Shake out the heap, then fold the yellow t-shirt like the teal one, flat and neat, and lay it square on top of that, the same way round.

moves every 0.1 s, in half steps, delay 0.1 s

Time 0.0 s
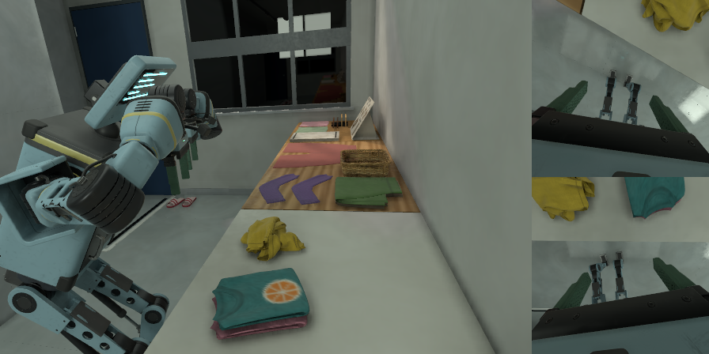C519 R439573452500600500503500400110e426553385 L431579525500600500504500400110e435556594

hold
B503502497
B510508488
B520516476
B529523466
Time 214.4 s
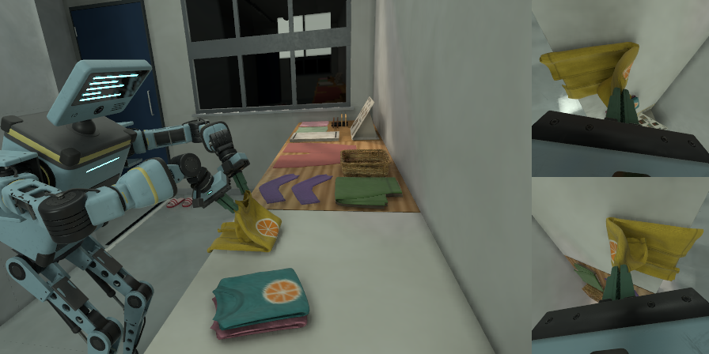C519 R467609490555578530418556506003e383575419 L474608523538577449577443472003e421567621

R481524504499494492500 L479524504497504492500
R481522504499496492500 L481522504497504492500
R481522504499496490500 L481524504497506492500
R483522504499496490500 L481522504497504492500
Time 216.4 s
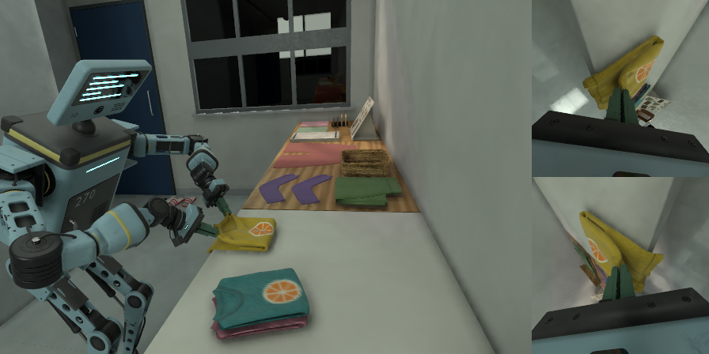C519 R449630493572557540439579496003e367594407 L456630527549557434553421471003e411586637

R490510503501496494500 L490510503497502496500
R490510501501496494500 L490510503498502496500
R492508501499498494500 L492508501499502494500
R494506501 L494506499
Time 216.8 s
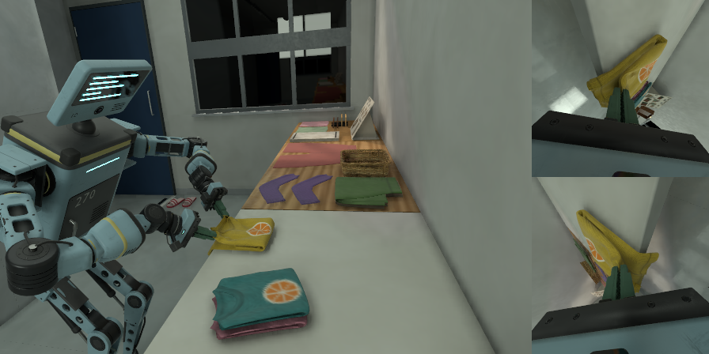C519 R447633494573554542443582495003e365597406 L453633527549554432550418471003e409590638

R498502500500500498500 L498504500498500498500
R500500500
L500500500
hold
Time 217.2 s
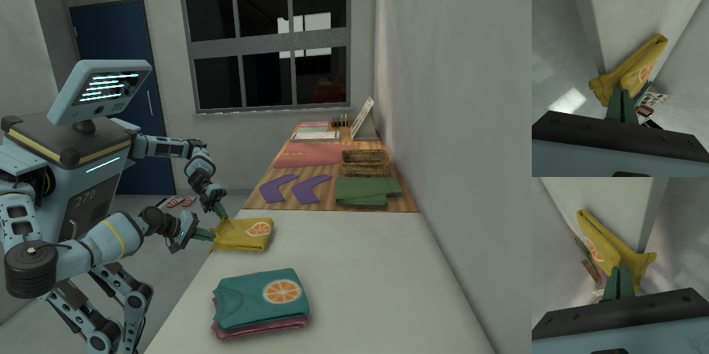C519 R446633494574552542445583494003e364599406 L452634527550552431548417472003e408591639

hold
hold
R506490499500500504500 L506490499502500504500
R515480496499502508500 L514480498503498506500
R517474496499504510500 L516476498505498509500
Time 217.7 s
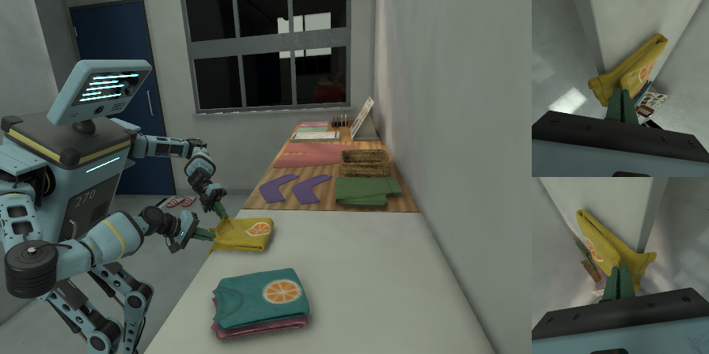C519 R447632494573554541443582494003e366596406 L453632527550554432550418472003e409589638

R515476496499504510500 L514476498505498509500e518460486
R515474496501502508500 L512474497505496509500e516464488
R512474497501502508500 L512474497505496509500
R512472497499502508500 L512470497503498506500
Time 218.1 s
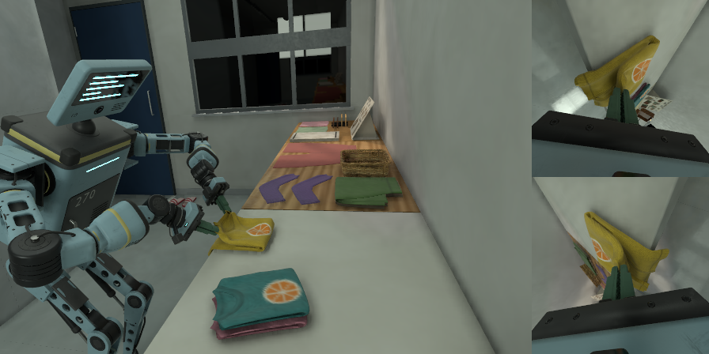C519 R450627493571559540438578496003e368592407 L456627527548559435555422470003e412583636

R515468496499502506500 L514468498503500504500
R513468495499502506500e512470501 L514468498503498504500
R511468495499502506500e514466504 L512468497503498506500
R508474497499500506500 L508474499503498506500
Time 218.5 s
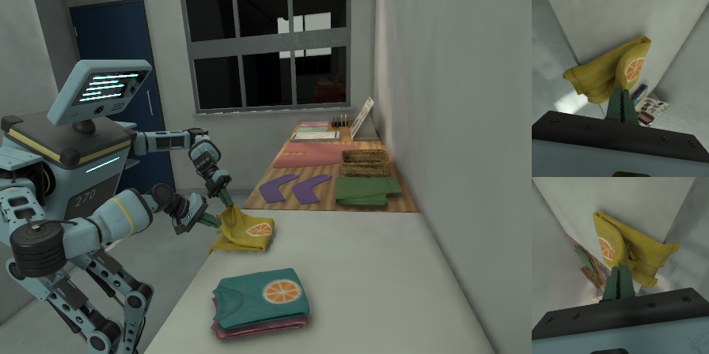C519 R453621492568562538433575496003e371586408 L459621526546563437559425469003e414577634

R506482499499500506500 L504484500
R498492502500500502500 L498492500
R492498503500500498500 L492498501498502498500
R486504502500498496500 L485502504498504496500
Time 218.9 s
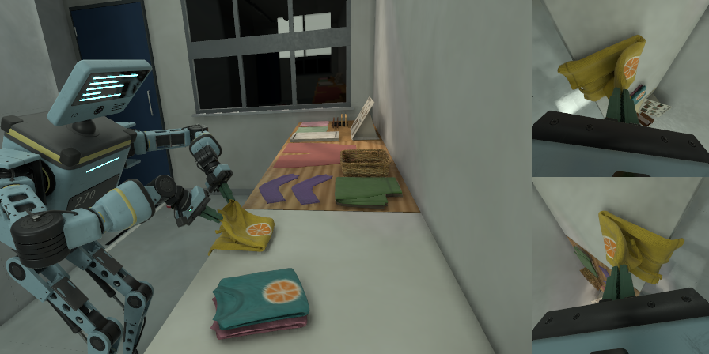C519 R454617492566565538431572496003e373582408 L460617526545565438561428468003e415574633

R481506504501498494500 L483506504497502496500
R483508504501498494500 L483508504497502496500
R486512502501498494500 L485512504497502496500
R488516503501498492500 L488516503497502494500
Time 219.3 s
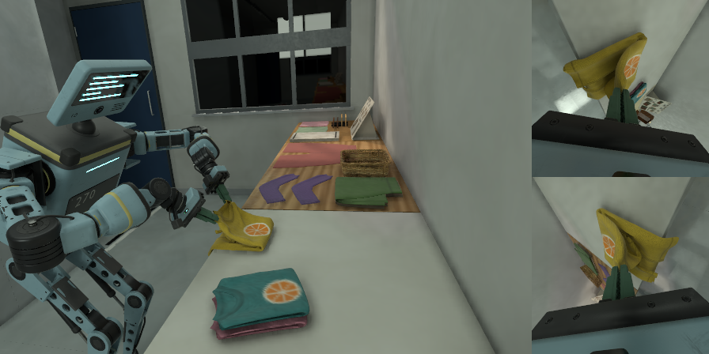C519 R450618492568562539434575496003e371584407 L457618527545562436559425469003e413576636

R490520503499496492500 L490520503497502494500
R490522503499496494500 L490522503497502494500e493514507
R490524503501498494500 L490524503497504494500
R490524501501498492500 L490524501497504494500
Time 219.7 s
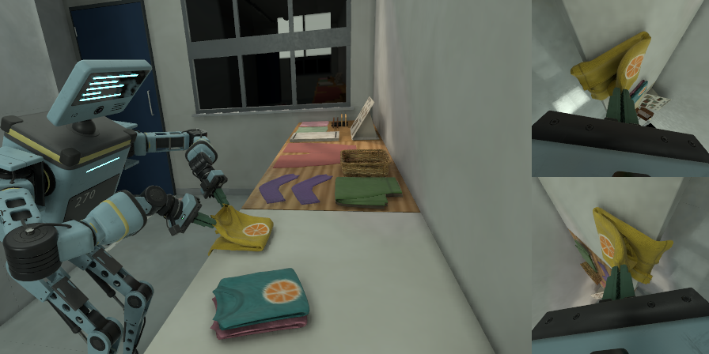C519 R448622493570559541438578494003e368588406 L454622528547559434555422470003e411580638

R490522501501498492500 L490522501497502494500
R492520501501498494500 L492520503497500496500
R492518503500498496500 L492518503497500496500
R492518503500498496500 L492518501498502496500
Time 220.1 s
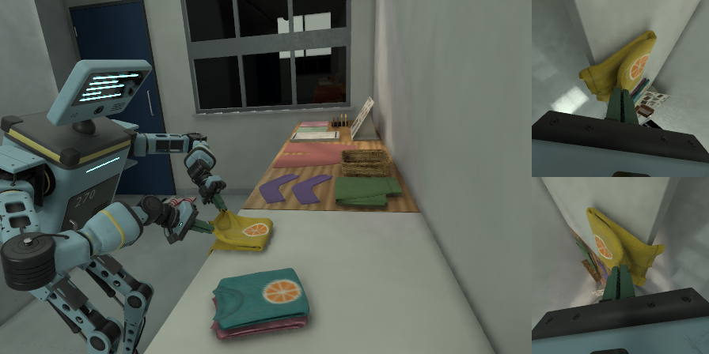C519 R446627493572555542442581494003e365594405 L452627528549555432550419471003e409586640

R492518503501500494500 L492518501498502496500
R492518501501500494500 L494518503497502496500
R494516501500498496500 L494518503
R494516501500498496500 L494516501498500496500
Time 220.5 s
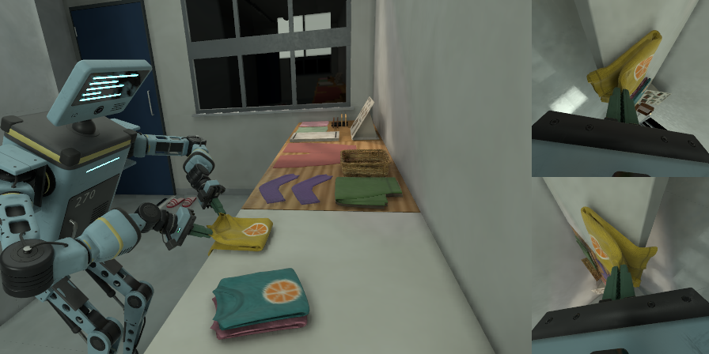C519 R444631494574552543445583494003e363598405 L450631528549552430548417472003e407589641

R494516499500500496500 L496514500498500496500
R496510500 L496510500
hold
hold
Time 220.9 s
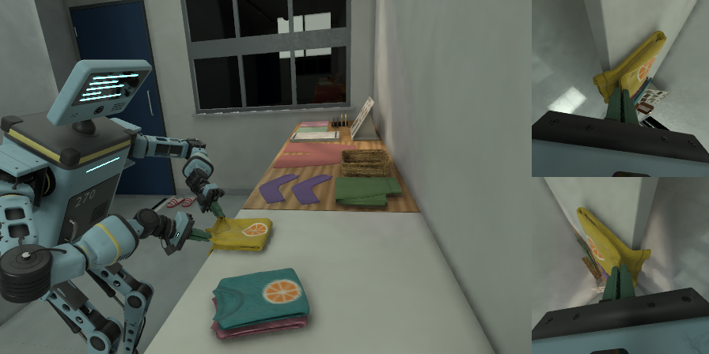C519 R443634494575550543447585494003e361600405 L449634528550550430546416472003e406592641

hold
hold
R500504500 L500504500498500498500e494512501
R500508502500498498500 L498508500e490522503
R498508502 L498508502e492520501
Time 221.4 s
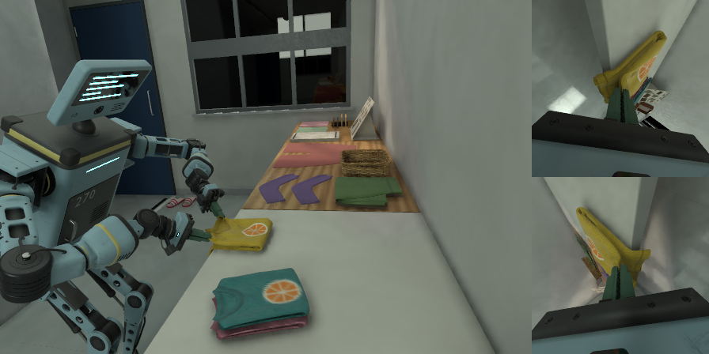C519 R443634494575550543447585494003e361601405 L449634528550550429545415473003e405593641

R498506500498500500514 L498506502500500500514e494514501
R498504500498500500506 L498502500500500500506e494512501
R498502502500500500509 Le494512501
R498502500 L500502502500500500504
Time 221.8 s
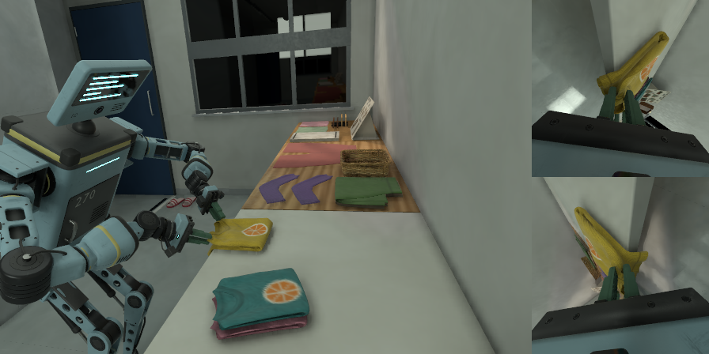C519 R442635494575550544448585493015e361601405 L449635529551549429545415473010e404596641

R496500498 L498502504500500500507e492510503
R492500497 L495500505e487514506
R488502499500500498500 L491500507498500500500e487514508
R482502496502500498505 L487502510e484512514
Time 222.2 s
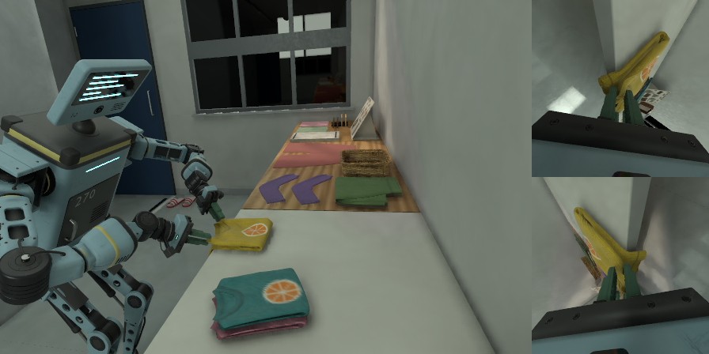C519 R441635494575550544447585493014e360601405 L448635529551549429545415473015e402599642

R478500495 L484500514e480510516
R476498495502500498497e472522495 L484500516498500500500e478508517
R474502497e464538498 L482500514498500500506e480510516
R476504497e468534500 L485502510e480512512
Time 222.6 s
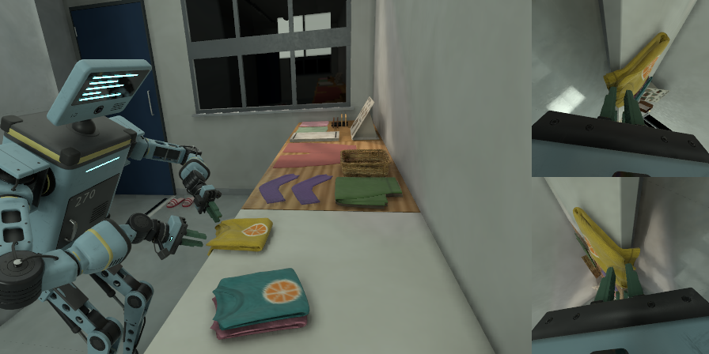C519 R437635493576548544449586495019e355604403 L445636532551548429545415474015e398601645

R482500498500500498511e471532505 L487500506498500498506e483514508
R490500503502502496500e464554518 L490502503497498496500e481524506
R492500503503502492513e452578532 L492502501495496495510e474534501
R494502503503502492500e444586546 L492500497493496495500e464552496
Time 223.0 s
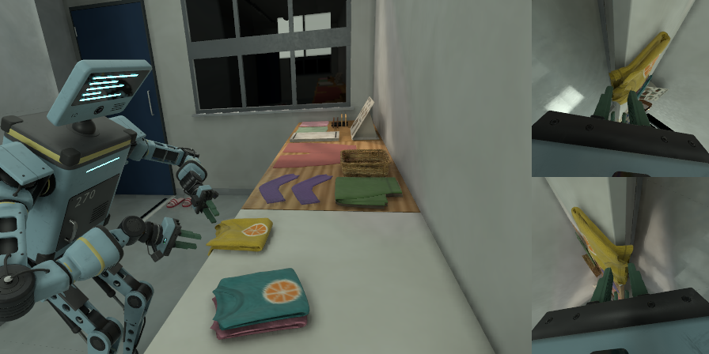C519 R433636493576547544450586496027e348614405 L442636534552547428544414475027e394605647

R494504501503504492509e443586555 L492502497493496493509e453564492
R496504503503504490500e444582562 L492504499495496493500e447568487
R496504503501504490510e445572568 L494504501495496493510e444566483
R496504503501504492500e449564570 L496504500495496493500e444562479
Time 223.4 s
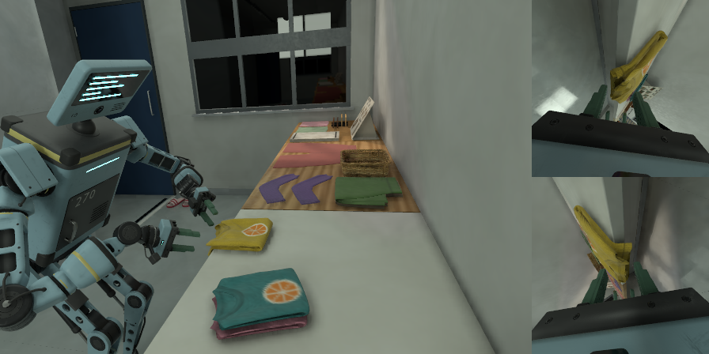C519 R432636493580541544455589499046e336631416 L440636533556541428540411481046e385617646

R498504504503506492509e453554569 L498504500495496493510e446556477
R500506504503504490500e458544565 L498504500493496493500e449550476
R500504504503504490508e460536562 L500504500493496493507e451546476
R500504504501504492500e464530562 L500504498495496491500e453542472
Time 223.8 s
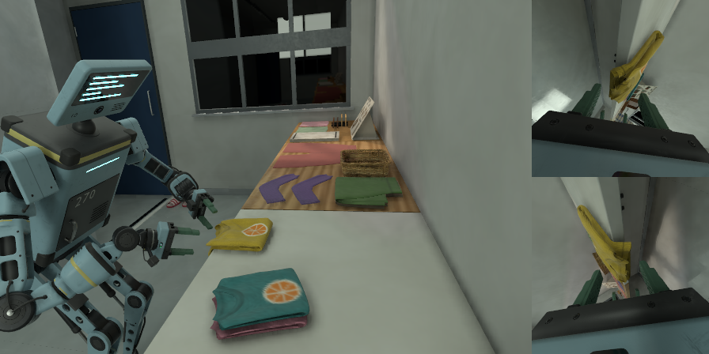C519 R431637494584535542461592501066e325643430 L439637533559535427536408485066e373629641

R502504502499504492507e468526563 L502504498497496492507e454540468
R502504502499504490500e471522559 L502504498497496492500e456538466
R502504500499504490507e473518553 L502504498497496492507e458534467
R504502500499504492500e478514550 L502502496497496492500e460530467
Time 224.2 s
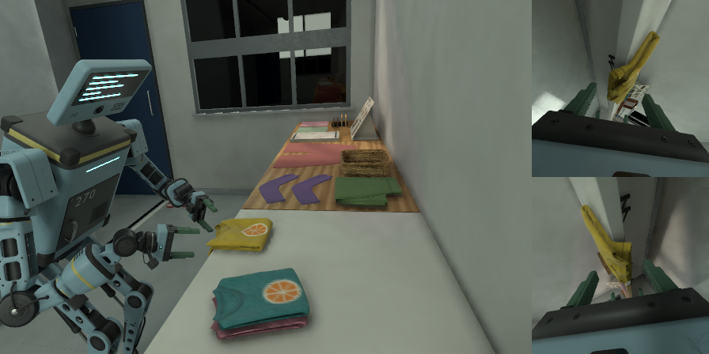C519 R431638494587529540467595502081e318649443 L440638533563529428531406489080e363638635

R504502502501504492508 L502502496497496492508e462526467
R504504502499506490500e481508538 L502504496497496492500
R504504502499504490507e481508542 L502504496495494491507e465520470
R504504502499504492500 L502504496495496491500e464522465
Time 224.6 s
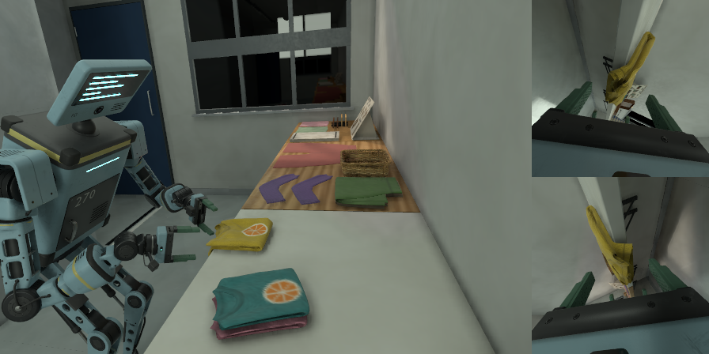C519 R432639495590523537474597503096e314651452 L440638532567523429525403492095e355643628

R506504501499504492507e488504529 L504504497497496492508
R506504501499504492500 L504504497497496492500e475514473
R506502501501504492500 L506502499497496492500
R504502500501502494500
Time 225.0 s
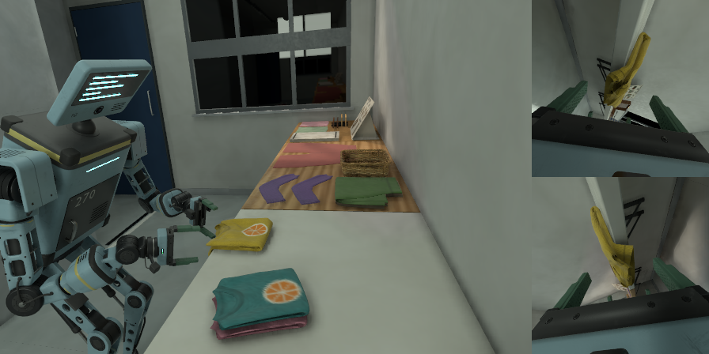C519 R433639495592517534481598503110e311652458 L441639532570516431519402496110e349647622

L500502498500498498500
hold
L500500500
hold
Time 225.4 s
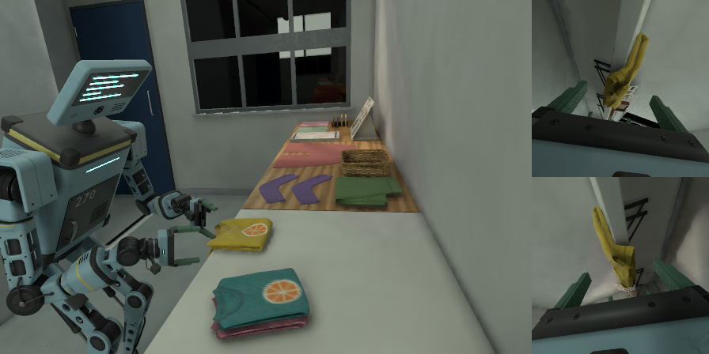C519 R434640495593515533483599503110e311652459 L441640531572514432516401496110e347648620

hold
R516500500e511502522 L515500494e508504485
R532500500e526504533 L530498486e518508470
R536498498e530502532 L534498484e520508464
R532498498e529502528 L530500488e516508468
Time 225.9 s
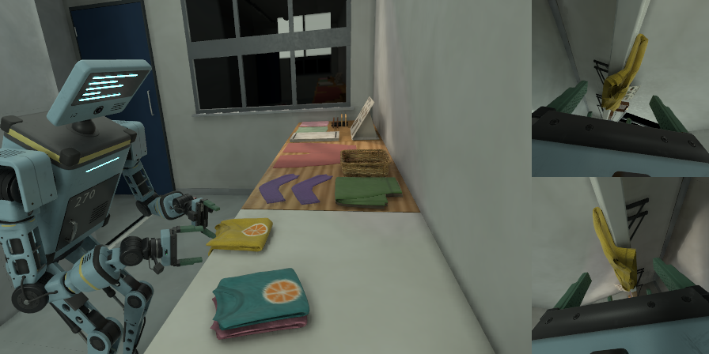C519 R437640495593515533483599503110e314653463 L445639530572514432516401496110e349649617

R528498499500502500500e525500523 L526500489e515506474
R526498501e524500519 L524498489e517504476
R520500498e518500516 L519498492500500502500e513504479
R516498498e514500516 L515498494e508504481
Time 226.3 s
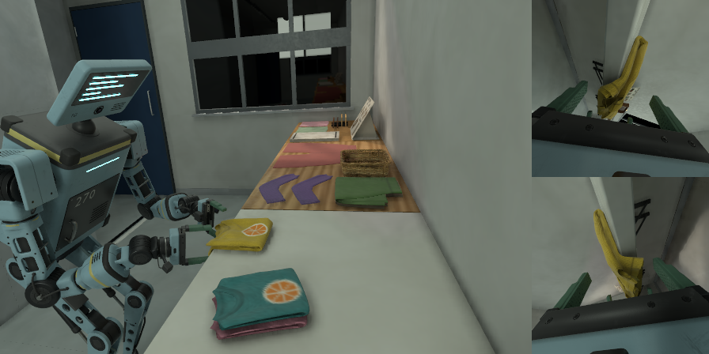C519 R444639495593515532483599503110e319653468 L451639527572514432516401496110e353650611

R510496499 L510498497e504502484
R506496501 L506498497e500502486
R504498500 L502496498e496502485
R502496500500500500494 L500494500500500500494e495504487
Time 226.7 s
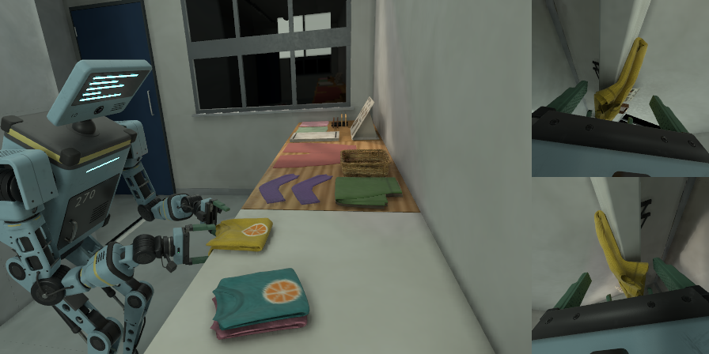C519 R446639495594515532483599503110e322653470 L453639526572515432517402496110e354651607

R500494500 L500494500e497502492
R498494500500500500489 L500494500500500500492e498500496
R496494500 L498494502e498500500
R494496501500500500492 L494498501500500500491e494502501
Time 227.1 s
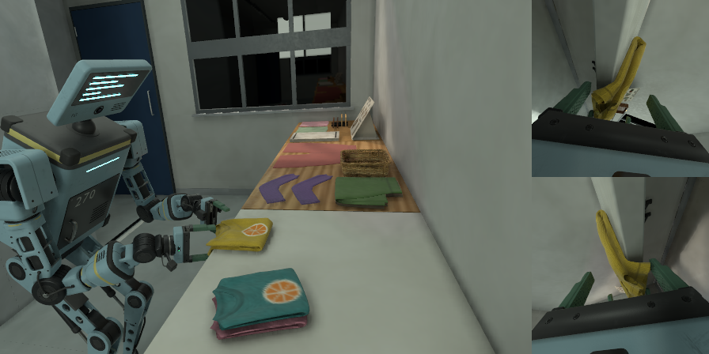C519 R446638495593515532483599503098e322653470 L453637526572515432517402496098e353651605

R492498501 L490500501e492502501
R490498503500500500492 L490498503500500500493e490500501
R490498503 L490496503e490500501
R490496503500500500491 L490496501500500500491e492500501
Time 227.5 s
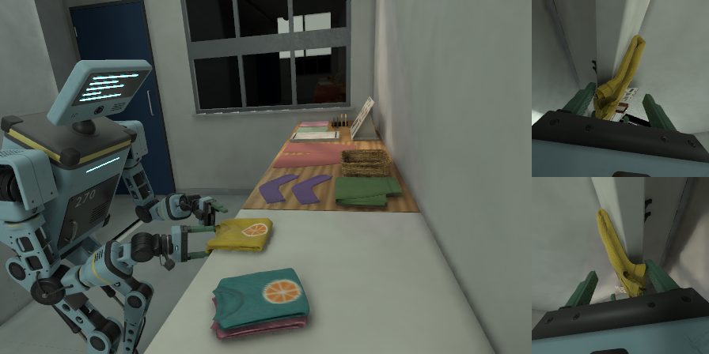C519 R445637495593515532483599503082e321653471 L452637527572515432517402496082e352651605

R492498501 L492500501e494500501
R496500502e494500515 L494498501e496500502
R498500502 Le498500502
hold
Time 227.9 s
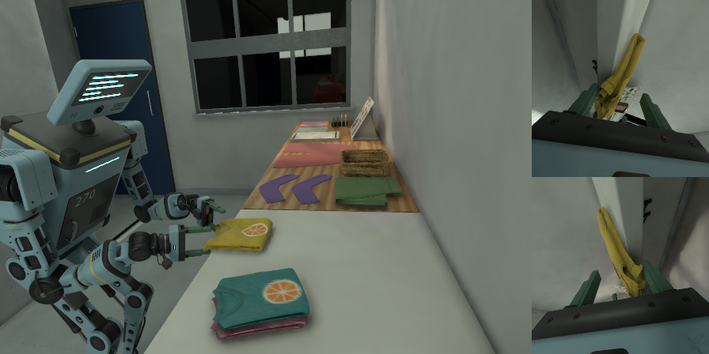C519 R443637495594515532483599503073e319653472 L450636527572515432517402496073e350651606

hold
R500500500502500500491 L500500500500500500491
L502500500
R502500498
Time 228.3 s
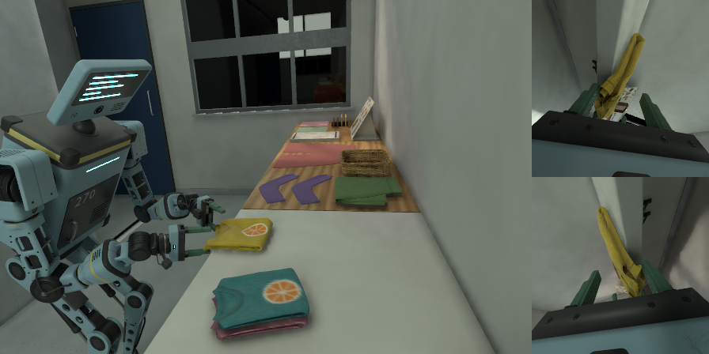C519 R443636495593515532483598504064e319653473 L450636527572515432517402496064e350651606

hold
R502500500498500500494 L500500500500500500493
R502500500 L502500498
R504500498500500500488 L506500499500500500488
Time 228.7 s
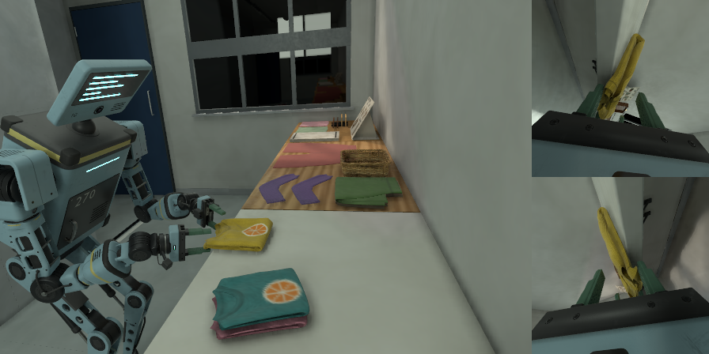C519 R443636495594515532483599504058e319653473 L450636527572515432517402496057e350651606

R508500497 L510500497
R510500497 L510500497
R508500499 L506500499
hold
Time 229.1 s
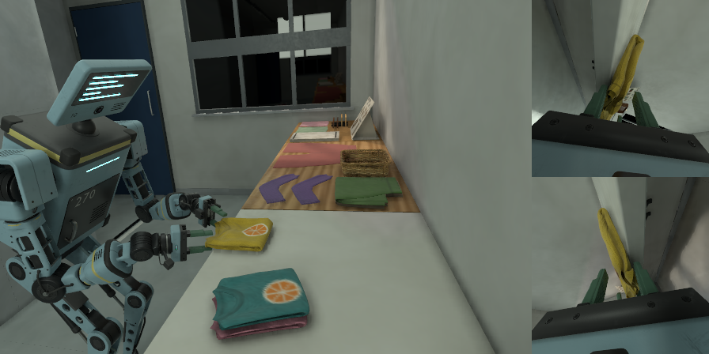C519 R445636495593515532483599504046e321653472 L452636527572515432517402496045e352651605

L500500500
hold
R500500500500500500490 L500500500500500500491
R500504500 L500504500
R500506500500500500481 L502508500500500500481
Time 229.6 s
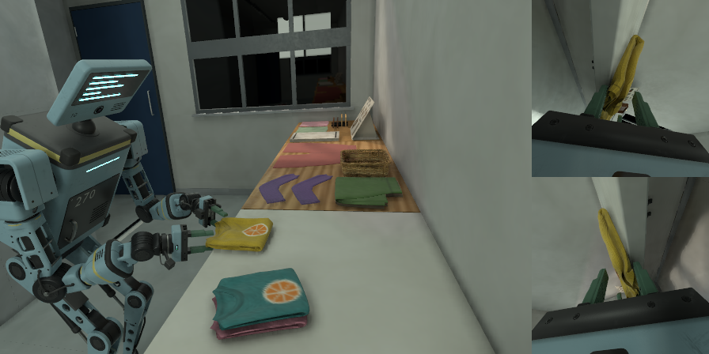C519 R445636495594515532483599504038e321653472 L452636527572515432517402496038e352651605

R500506500 L502508500
R500506500500500500490 L502506500500500498490
R502506500
R502504498500500500497 L500504500
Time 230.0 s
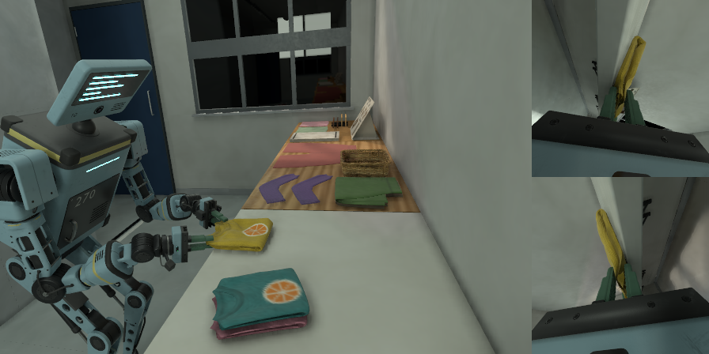C519 R445638495593515532483599504016e321653472 L452638527572515432516401496016e352651606

L500504500500500500497
hold
hold
R500500500500500500493 L500500500500500500493
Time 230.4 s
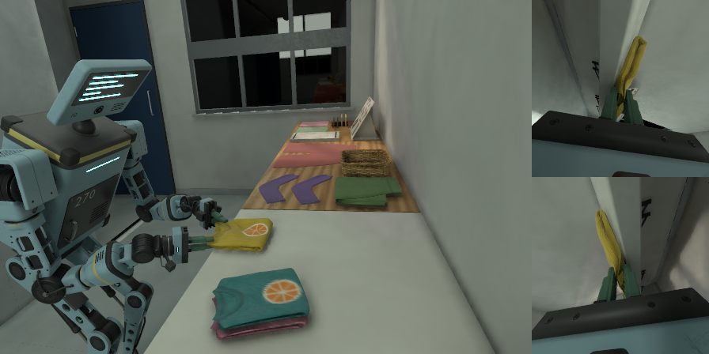C519 R445638495594515532483599504014e321653472 L452638527572515432516401496013e352651606

hold
R500502500 L502500500
hold
R500500500
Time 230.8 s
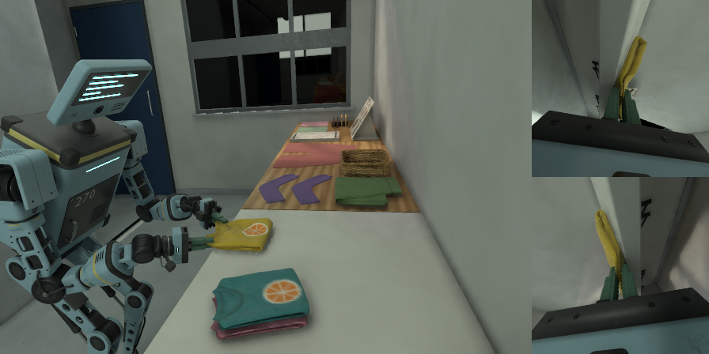C519 R446638495594515532483599504008e321653472 L453638527572515432516401496007e352651606

R500498500 L500498500
R500496500 L500496500
hold
hold
hold
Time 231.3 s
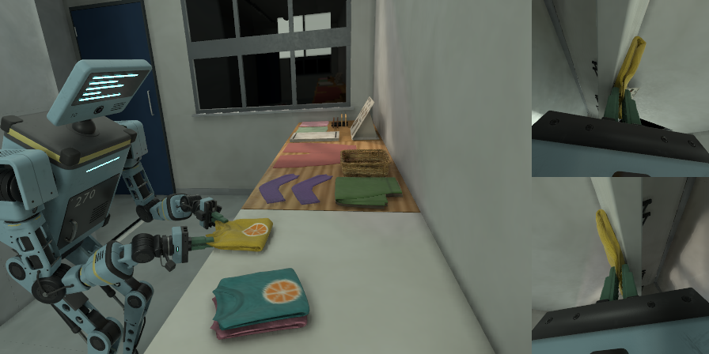C519 R445638495594515532483599504008e321653472 L453638527572515432516401496007e352651606

R502494500502498504500 L500494498500500504500
R502488500503498508500 L500488498501500508500
R500484500503500510500 L500484500503500510500
R500482500503500510500 L500482500503500510500
